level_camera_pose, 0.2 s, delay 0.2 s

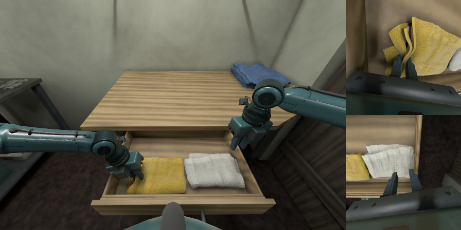R 231 369 296, -5 100 0, 98 5 19, 29. L -132 495 248, 31 95 0, 95 -31 1, 12. Base. Head 0 38. Camera 1182, 0 62 79, 100 0 0
R558592324495600500598505519029 L467624312531595500595469501012 B500500500 E500500

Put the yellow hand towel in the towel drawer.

L469623312530596500596470501026
